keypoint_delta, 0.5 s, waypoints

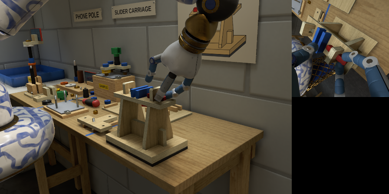R 31 167 621, -40 80 45, 51 60 -61, 39, tips 0 -56 147, 12 5 145, -12 5 146. Base. Camera 331, -1 27 96, 100 5 0

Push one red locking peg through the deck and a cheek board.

R500500500498497503503503497t500504499i503503501m497503501
